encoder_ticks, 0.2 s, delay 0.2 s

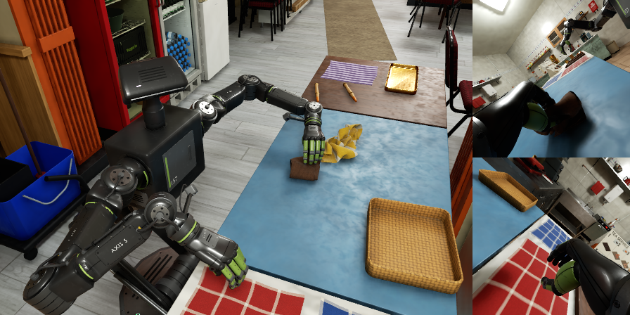R joints 63 76 -32 127 75 -82 37, 430 -298 936, 17 3 -99, 97 16 17, 34, tips 15 22 124, 21 71 125, 4 71 125, -12 72 121, -27 74 109. L joints 57 87 -65 94 164 -63 -91, 415 325 843, 20 -57 -79, -26 75 -61, 12, tips 16 -30 126, 22 -57 127, 3 -56 126, -13 -50 123, -28 -51 110. Torso joints 232. Base. Camera 725 -786 1661, -39 72 -58, 89 46 -3
2760,2912,1686,3496,2904,1119,2465,34,15,22,124,21,71,125,4,71,125,-12,72,121,-27,74,109,2692,3036,1308,3117,3917,1329,1008,12,16,-30,126,22,-57,127,3,-56,126,-13,-50,123,-28,-51,110,232,0,0,2048

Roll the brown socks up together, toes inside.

2761,2910,1685,3495,2903,1117,2465,34,15,22,124,21,72,125,4,72,125,-12,72,121,-28,74,109,2692,3036,1308,3115,3918,1328,1008,96,15,15,122,21,-105,124,4,-106,125,-13,-106,122,-29,-99,104,232,0,0,2048
